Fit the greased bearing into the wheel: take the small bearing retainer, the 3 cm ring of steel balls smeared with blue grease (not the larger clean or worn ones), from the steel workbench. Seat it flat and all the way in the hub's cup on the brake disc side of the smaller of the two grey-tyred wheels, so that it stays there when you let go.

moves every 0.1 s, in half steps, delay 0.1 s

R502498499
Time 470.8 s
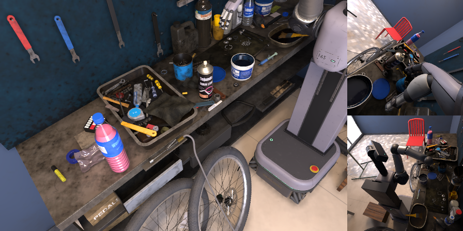C549 R549653510500600500424500435081t513490603i518589604m503590605r489590602e605590469

Re489510490
Re469524474
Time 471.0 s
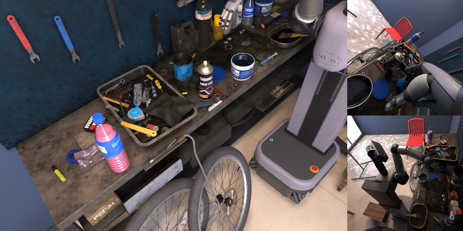C549 R549653510500600500424500435081t513490603i518589604m503590605r489590602e604591468

Re453538464
R501500497e444548457
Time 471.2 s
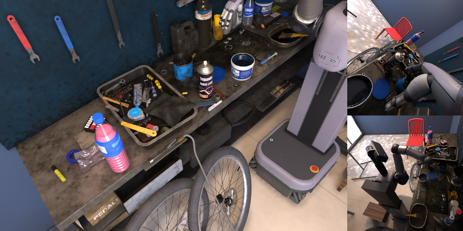C549 R549653510500600500424500435081t513490603i518589604m503590605r489590602e603592467

Re441554460
Re441558464
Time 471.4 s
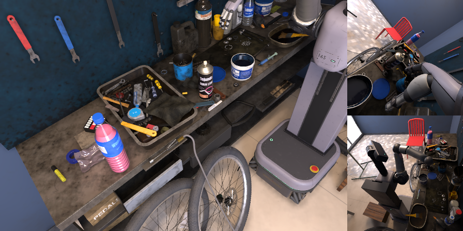C549 R549653510500600500424500435081t513490603i518589604m503590605r489590602e596598462

R497498499505504497500
R494498502511510491500
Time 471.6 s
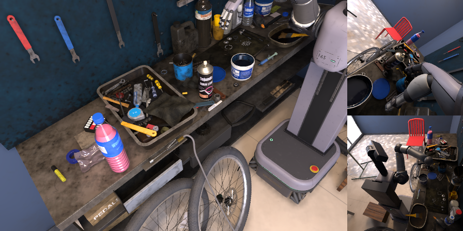C549 R549653510500600500424500435081t513490603i518589604m503590605r489590602e593600461

R491500504517516482500
R487500506521522477500
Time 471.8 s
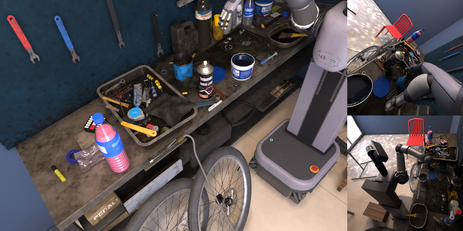C549 R548653510503600503422505437081t513490603i518589604m503590605r489590602e591604458

R484500505524524475500
R483500506526526474500
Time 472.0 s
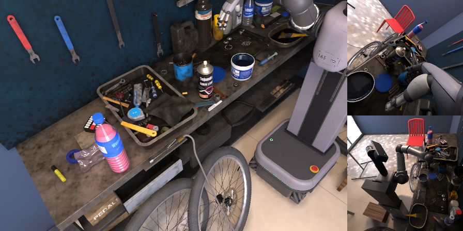C549 R547653511511599509419514443081t513490603i518589604m503590605r489590602e590606456

R481502507526526474500
R481502507526526474500
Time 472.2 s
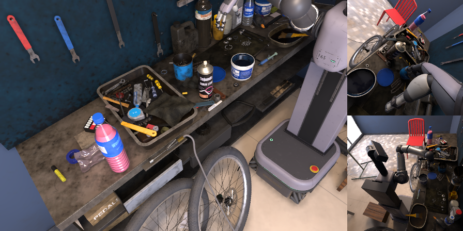C549 R546653512522596517416527453081t513490603i518589604m503590605r489590602e588611453

R481502507526526474500
R482502509528526473500
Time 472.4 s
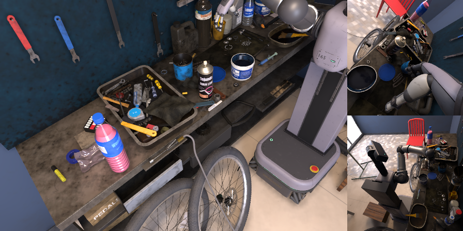C549 R545653513528594520416534459081t513490603i518589604m503590605r489590602e587613453

R482502509528526473500
R482502509526526474500
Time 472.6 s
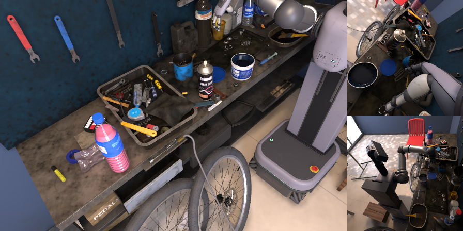C549 R543654514540588526416546471081t513490603i518589604m503590605r489590602e583618452

R485502507523522476500
R490502506519518481500
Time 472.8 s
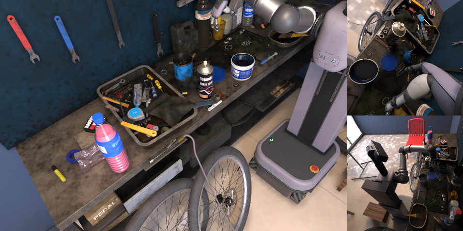C549 R541654515548583529418554481081t513490603i518589604m503590605r489590602e581621452

R495502503511512488500
R498500501
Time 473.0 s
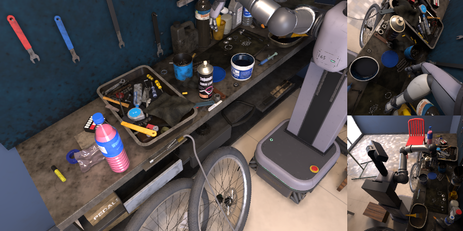C549 R541654515552580530420558486081t513490603i518589604m503590605r489590602e580623452

R500498500503504498500
hold
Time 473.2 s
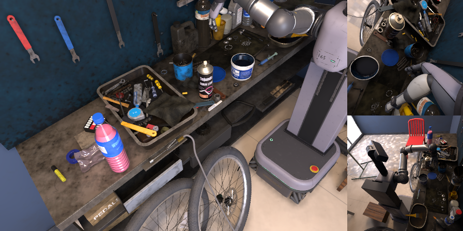C549 R541654515554578530421560488081t513490603i518589604m503590605r489590602e579624452

hold
hold
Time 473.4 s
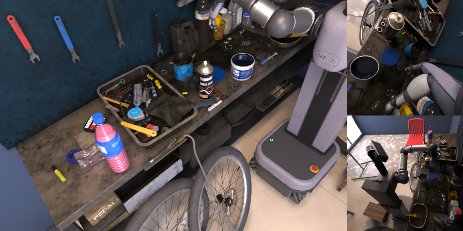C549 R540654515555578531421560489081t513490603i518589604m503590605r489590602e579624452

hold
hold
R503498498
R506498498
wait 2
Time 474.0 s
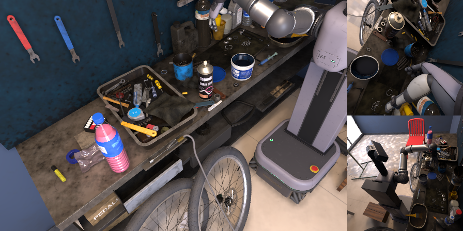C549 R541654515555578531421560489081t513490603i518589604m503590605r489590602e579624452

hold
hold
R477498491496502505500
